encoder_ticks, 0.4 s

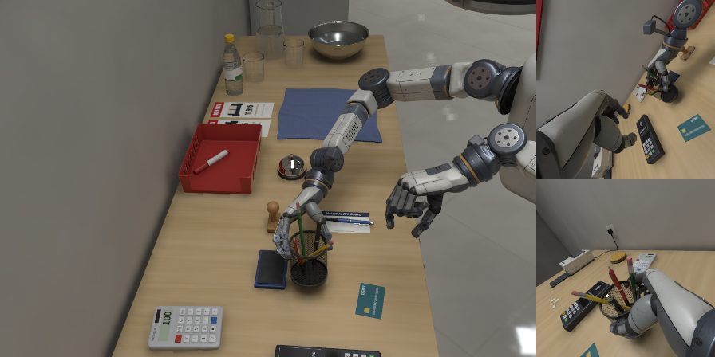R joints 28 69 -46 95 96 -11 40, 535 -244 106, 35 78 -52, 92 -38 5, 73, tips 15 4 125, 21 92 125, 4 93 125, -13 89 122, -28 90 108. L joints 94 21 -84 116 44 -73 44, 453 -77 241, 47 5 -88, -59 77 -26, 19, tips 15 -23 125, 15 -70 126, 6 -44 74, -10 -40 66, -21 -39 60. Torso joints 646. Camera 1027 299 888, -46 -63 -63, -78 63 -5
2369,2832,1529,3126,3144,1928,2498,73,15,4,125,21,92,125,4,93,125,-13,89,122,-28,90,108,3117,2284,1093,3372,2544,1217,2554,19,15,-23,125,15,-70,126,6,-44,74,-10,-40,66,-21,-39,60,646

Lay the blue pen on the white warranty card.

2362,2861,1543,3116,3161,1934,2508,59,15,28,124,20,79,126,4,86,125,-13,87,122,-28,91,109,3117,2285,1093,3373,2544,1217,2554,19,15,-24,125,15,-70,126,6,-44,74,-10,-40,66,-21,-39,59,646
